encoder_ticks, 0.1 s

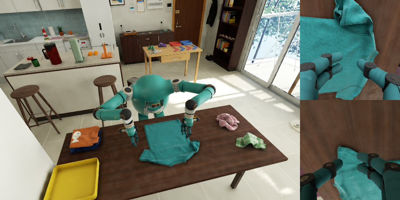R joints 102 72 -43 98 91 -100 -120, 572 -230 123, 17 13 -98, -97 18 -14, 24, tips 0 -21 145, 12 20 146, -12 20 146. L joints 128 64 -76 93 -80 85 58, 589 127 127, 17 -13 -98, 99 0 17, 24, tips 0 21 145, 12 -20 146, -12 -20 146. Torso joints 312. Base. Camera 1273 -232 959, -81 14 -58, 20 98 -5
3213,2863,1562,3165,3079,912,681,24,0,-21,145,12,20,146,-12,20,146,3504,2778,1181,3105,1138,3010,2704,24,0,21,145,12,-20,146,-12,-20,146,312,0,0,2048

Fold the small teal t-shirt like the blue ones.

3217,2857,1560,3192,3086,898,753,27,0,-22,145,12,22,146,-12,22,146,3508,2754,1175,3074,1142,3039,2640,32,0,28,145,12,-27,146,-12,-27,146,312,0,0,2048
